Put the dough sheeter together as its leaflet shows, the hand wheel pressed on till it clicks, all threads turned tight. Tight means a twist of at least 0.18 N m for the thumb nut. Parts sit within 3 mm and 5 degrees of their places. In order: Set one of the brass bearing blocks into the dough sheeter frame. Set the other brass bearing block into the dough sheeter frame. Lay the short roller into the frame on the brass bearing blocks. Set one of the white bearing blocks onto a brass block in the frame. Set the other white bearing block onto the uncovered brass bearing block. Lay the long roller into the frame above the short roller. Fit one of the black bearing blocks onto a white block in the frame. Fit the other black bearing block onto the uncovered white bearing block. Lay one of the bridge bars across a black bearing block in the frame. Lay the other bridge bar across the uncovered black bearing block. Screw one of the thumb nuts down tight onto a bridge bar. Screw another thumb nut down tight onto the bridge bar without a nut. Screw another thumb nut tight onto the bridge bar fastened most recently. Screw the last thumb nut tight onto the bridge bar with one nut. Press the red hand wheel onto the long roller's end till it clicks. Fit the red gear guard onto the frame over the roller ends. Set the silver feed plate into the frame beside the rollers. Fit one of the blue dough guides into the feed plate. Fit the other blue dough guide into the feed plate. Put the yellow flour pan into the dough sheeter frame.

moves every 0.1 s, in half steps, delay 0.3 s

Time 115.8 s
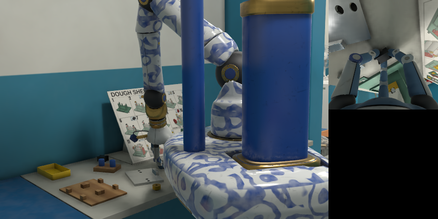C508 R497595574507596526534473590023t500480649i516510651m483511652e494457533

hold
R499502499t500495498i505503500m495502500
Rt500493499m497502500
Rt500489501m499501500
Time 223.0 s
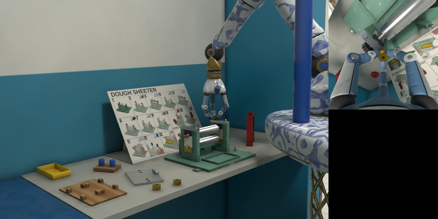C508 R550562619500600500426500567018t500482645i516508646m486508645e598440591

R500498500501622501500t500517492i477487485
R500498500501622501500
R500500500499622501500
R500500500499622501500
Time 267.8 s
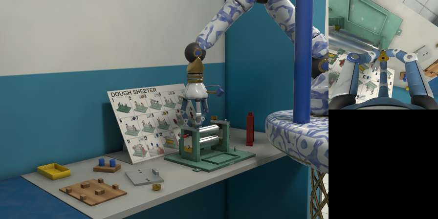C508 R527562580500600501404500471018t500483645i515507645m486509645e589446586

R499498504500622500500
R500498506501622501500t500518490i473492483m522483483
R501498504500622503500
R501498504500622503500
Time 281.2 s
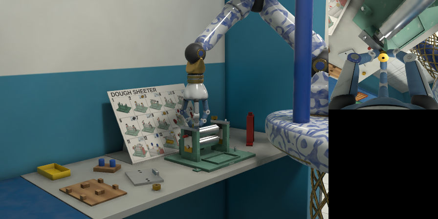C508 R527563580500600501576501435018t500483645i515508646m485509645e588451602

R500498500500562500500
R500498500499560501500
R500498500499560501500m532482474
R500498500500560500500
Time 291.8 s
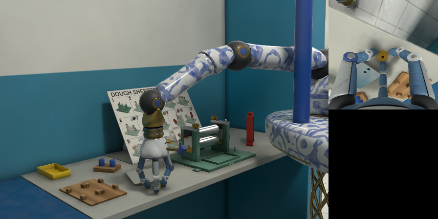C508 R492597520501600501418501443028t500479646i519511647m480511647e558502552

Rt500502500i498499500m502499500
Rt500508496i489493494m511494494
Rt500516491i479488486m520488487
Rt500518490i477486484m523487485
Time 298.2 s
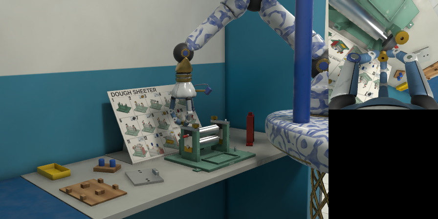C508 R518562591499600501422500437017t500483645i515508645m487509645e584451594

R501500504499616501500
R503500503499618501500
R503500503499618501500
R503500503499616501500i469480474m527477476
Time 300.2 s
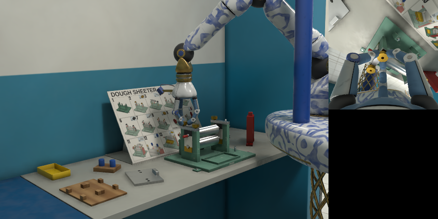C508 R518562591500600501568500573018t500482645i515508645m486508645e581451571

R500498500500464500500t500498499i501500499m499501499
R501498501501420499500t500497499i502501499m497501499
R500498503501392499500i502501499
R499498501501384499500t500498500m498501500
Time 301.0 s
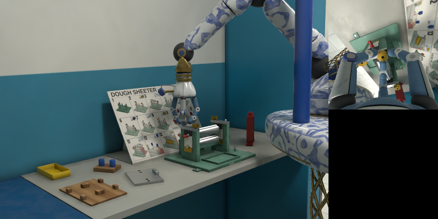C508 R518562591500600501494499600028t500476645i519510645m482510645e582450578

R499500501501384499500t500499501i501501501m498501501
R499500501501384499500
R500500500501386499500t500499500
R500498497501386499500
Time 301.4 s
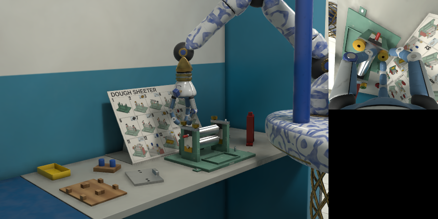C508 R518561591500600501422499562034t500475646i522512646m478512646e583450585

R500500497500384500500e502504527
R499500499500384500500
R499500499501384499500
R500500500501384499500
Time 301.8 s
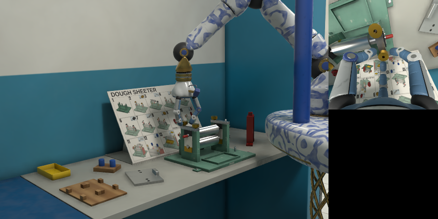C508 R518561591499600501403500475036t500474647i522513647m477513647e584451591

R501500499501384499500
R501498499501384499500
R501498499501384499500
R500500500501384499500
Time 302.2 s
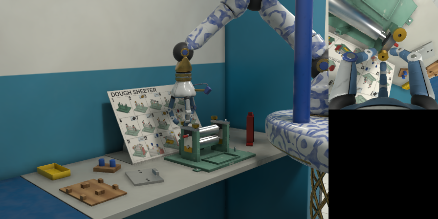C508 R517561591499600501445500417036t500474647i522513647m477513647e584452598

R503500500501386499500
R503500500500386500500
R503500500500384500500
R501500501501384499500
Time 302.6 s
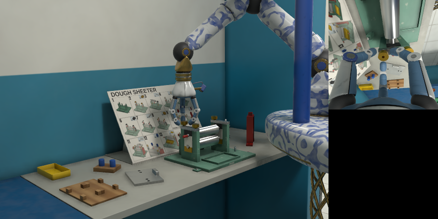C508 R518561591500600501534501406036t500474647i522513647m477513647e585455605

R500500500501384499500
R501500499501386499500
R503500500500418500500
R501500501500462500500
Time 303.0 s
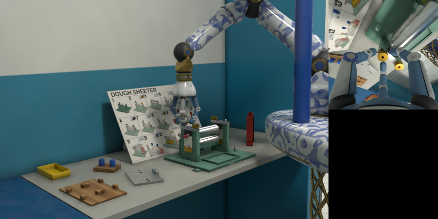C508 R518561591500600501593501462036t500474647i522513647m477513647e585458612

hold
hold
R500500500500504500500t500501500i499499500m501500500
R500500500500506500500t500505500i495497500m504498500
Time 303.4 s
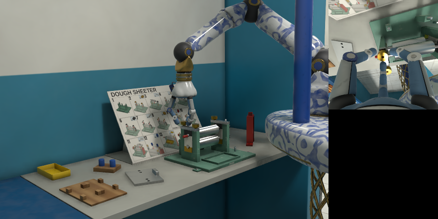C508 R518561591500600501600500499036t500474647i522513647m477513647e585460615

R501500499500506500500
R501500499500512500500t500505500i495497500m504497500
R500498500499548501500t500504500i496498500m504497500
R497498500499590501500t500508497i490494495m510494496
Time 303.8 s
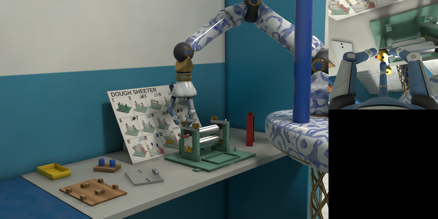C508 R518561591500600501600500496031t500477647i520511647m479512647e585460615

R499498499499612501500t500516492i479488487m520489488
R499500499500614500500t500514493i481490489m517491490
R500498500500616500500i482492490m514492492
R500498500499616501500t500514493i480490488m516490490
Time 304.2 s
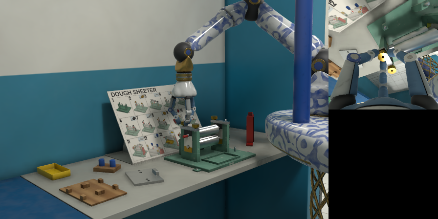C508 R518561591499600501589501455021t500481646i516508646m484509646e585458611

R500498500499616501500t500515492i479490487m517489489
R500498500499614501500m518489489
R499498501499614501500t500516492i478489487m519490488
R499498501499616501500i477488486m520489488
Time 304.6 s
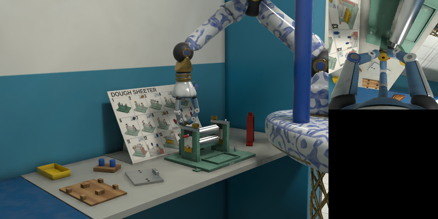C508 R518562591499600501527501404019t500482646i516508646m485508645e585454604

R499498501499616501500t500517491i477488485m520489487
R499498501500616500500e497490460
R499498501500616500500
R499498501499614501500
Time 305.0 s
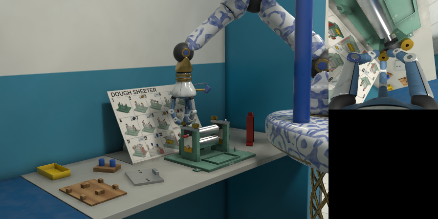C508 R518562591499600501448500415019t500482645i516508646m485508645e584452597

R500498503499616501500
R500498503499616501500
R500498503499616501500
R501498501499616501500
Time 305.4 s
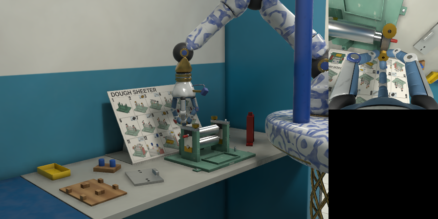C508 R518562591500600501402500481018t500482645i516508646m485508645e583451590

R501498501500614500500
R501498501500614500500
R501498501500616500500
R501498501499616501500
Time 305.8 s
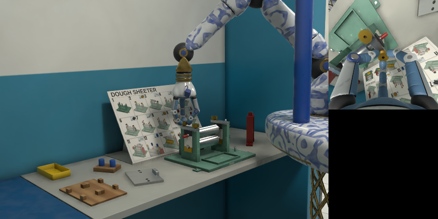C508 R518562591500600500420499559018t500482645i515508646m485507645e583450584

R501498501500614503500
R501498501501616501500
R501498501500616500500
R501498501499616501500e496506462
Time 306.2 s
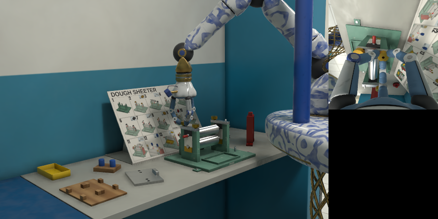C508 R518562591500600500489500599018t500482645i515508646m485507645e582450577

R501498501499616501500i477487484m521491487
R503498500500614500500
R501498501500616500500
R501498501500608500500
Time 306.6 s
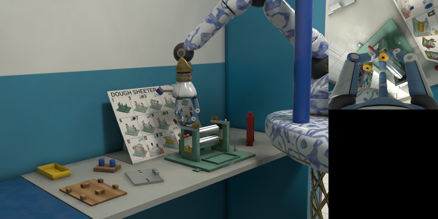C508 R518562591499600501566500575018t500482645i515508646m485507645e581451570

R501498501500570500500
Rt500518491i476487484
R503498500500504500500
hold
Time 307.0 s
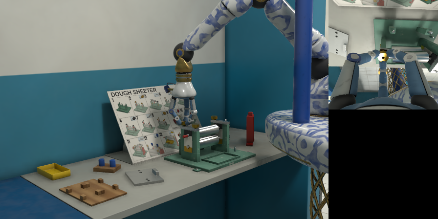C508 R518562591500600501600500504018t500482645i515508646m485508645e580453564

Rt500513493i482490489m517493491
R501498501500496500500t500505498i493496497m506497497
R501498501500488500500t500499500i501500500m499500500
R501498501500450500500t500499500i501501500m499501500
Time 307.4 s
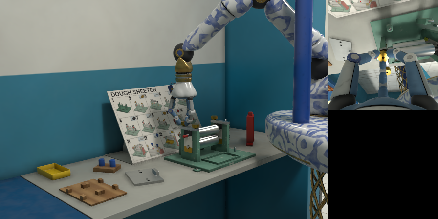C508 R518562591500600501600500502018t500482645i515508646m485508645e580453564

R503498500501410499500t500499500i502501500m499501500
R501500501501388499500t500498500m499502500
R501500501501386499500t500496500i503501500m498502500
R500500500500384500500m498502500
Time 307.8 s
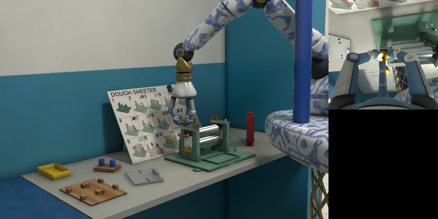C508 R518562591500600501594500535023t500480646i517510646m482508646e581452567

R501498501500384500500
R500498503501386499500i502502500m498502500
R499500501501386499500t500499500i502502500
R499500501501386499500m498502501
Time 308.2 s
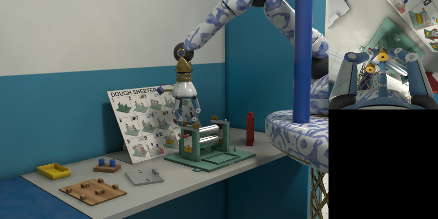C508 R518562591499600501538499593029t500476646i519511646m481510646e582450574

R500500500500384500500t500499501
R500498500500384500500i501501501
R500498500501386499500m499501500
R497500500501386499500i501500500e499502524
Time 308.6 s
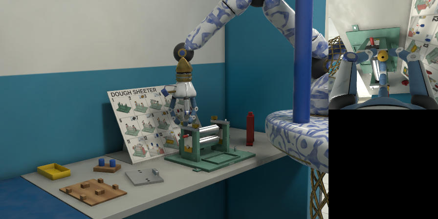C508 R518562591499600501468498595033t500475646i521512646m479512646e583450581

R499500499501386499500
R499500499501384499500
R500500500501384499500
R500500500501384499500
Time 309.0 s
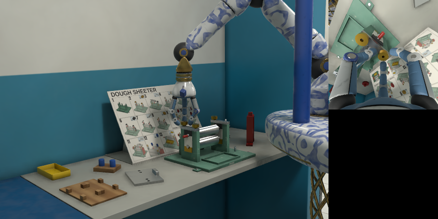C508 R518562591499600501409499541035t500475647i522513647m478513646e583450586

R500500497501386499500
R501500499501386499500
R500500500501386499500
R501498499501386499500
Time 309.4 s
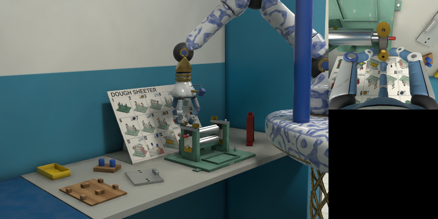C508 R517562591499600501409500460035t500475647i522513646m478513646e584451593

R501498499501384499500
R501500499501386499500
R500500500501386499500
R501500499501386499500
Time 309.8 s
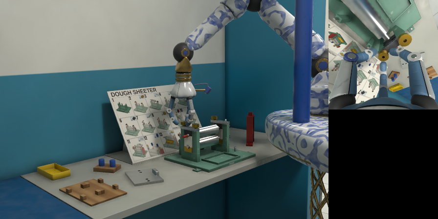C508 R518561591499600501468501405035t500475647i522513646m478513646e584453600

R501500499501386499500
R503500500500384500500
R503500500499386499500
R501500501501386499500
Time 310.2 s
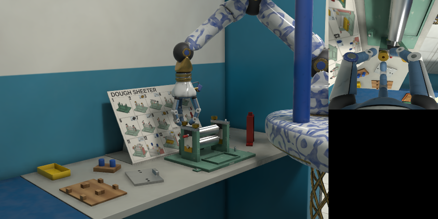C508 R518562591499600501547502412035t500475647i522513646m478513646e585456607

R500500500501392499500
R500500500500430500500
R501498501500474500500
R503500500500496500500
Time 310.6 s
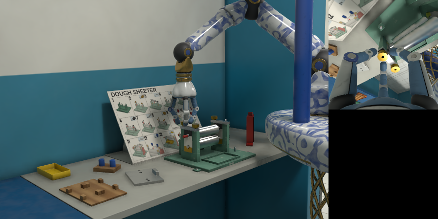C508 R518562591500600501597501475035t500475647i522512646m478513646e585460614

R501500499
R500500500t500503499i498499500m502499500
R500500500500502500500t500506499i496498500m503498500
R500500500500504500500t500505500m503498500
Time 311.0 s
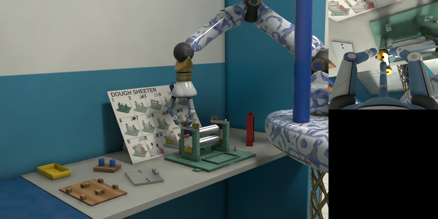C508 R518562591500600501600500496035t500475647i522513646m478513646e585460615

R500500500500506500500t500504500i496498500m504498500
R500498500500514500500t500499500i496498500m504498500
R500500500500550500500t500501500i499500500m500499500
R500500500499588501500t500509496i491495495m509495495
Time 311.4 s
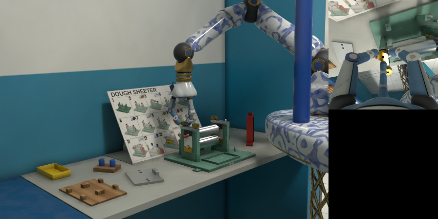C508 R518562591500600501600500494027t500479647i519511646m481511646e585460615

R499498499499610501500t500518492i481489488m518489489
R499498499499614501500t500524486i471484479m527484480
R500498500500616500500t500524486
R500498500500614500500t500522487m524483482
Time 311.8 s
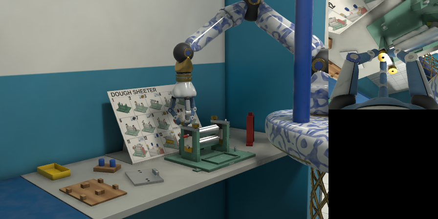C508 R518562591499600501588501452021t500482646i516509645m485510645e585458611

R500496500499614501500i474484481
R500496500499614501500e498484459
R499496501499614501500
R499496501500614500500
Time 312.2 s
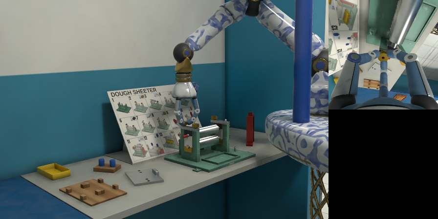C508 R518562591500600501525501403018t500483645i515509645m486510644e584454604

R499496501499614501500
R499498501499614501500
R500496503499614501500m522483483
R500496503499616501500
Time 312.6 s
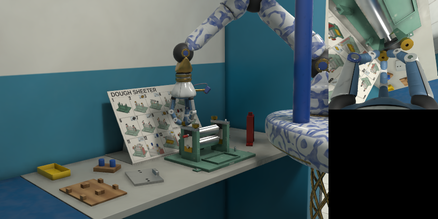C508 R518562591500600501438501422018t500483645i515508645m487510644e584452596

R501498501499616501500
R501498501499614501500
R501498501500614500500
R501496501500614500500
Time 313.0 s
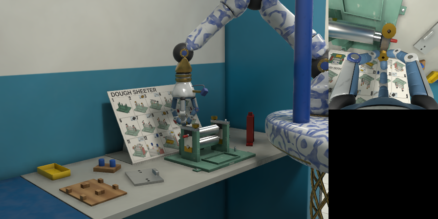C508 R518562591499600501400500493018t500483645i515508645m487509644e583451590

R501496501499614501500m522482483
R501498501499616501500
R501498501499614501500
R501498501501614501500
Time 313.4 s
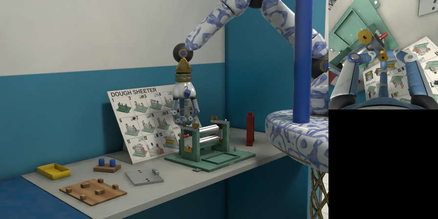C508 R518562591500600501420500560018t500483645i515508645m487509644e583450584

R503498500501614501500
R503498500500614500500
R503498500499614501500
R503498500499616501500
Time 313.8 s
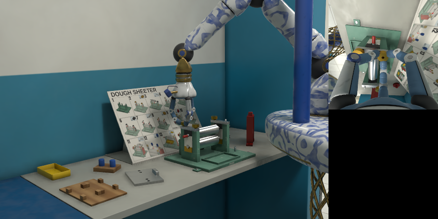C508 R518562591500600501489499599018t500482645i515508645m486509644e582450577

R501498499500614500500
R501498499500614500500t500524487m522482483e496510459
R501498499500614500500
R501498499500606500500
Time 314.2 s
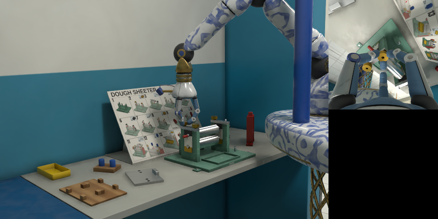C508 R518562591499600500566500575018t500482645i515508645m486508644e581451571

R500498500500568500500
R500498500501528501500t500523486i475485482
hold
Rt500523487i477485483m521483484
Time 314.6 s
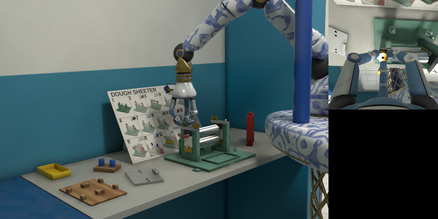C508 R518562591500600500600500509018t500482645i514509645m486508644e580453564

hold
Ri476484482m522482482
R500496500
hold
hold
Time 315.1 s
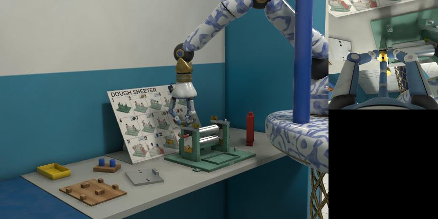C508 R518562591499600501600501503018t500482645i514509645m486508644e580453564

R500496500500498500500t500512494i487491493m512490493
R500496500500488500500t500499500i499500500m501500500
R500496500500452500500i501500500m499500500
R501496501501412499500t500499500i501500500m499501500
R501498501501390499500t500499499i501500499m499501499
R503500500501384499500t500498499i502500499m499501499
R501500501501386499500t500497499i503501499m498502499
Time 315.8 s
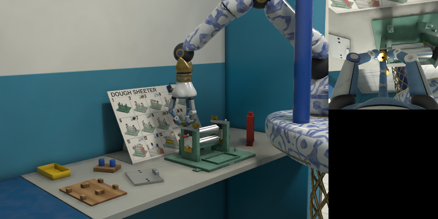C508 R518562591499600501597501526022t500480646i516511646m484509645e581452567

R500498503501384499500
R499500501500386497500t500498501i502501501m498501501
R500500500499386499500t500498501i503501501m497501501
R500500500500386500500i503502502m497502502
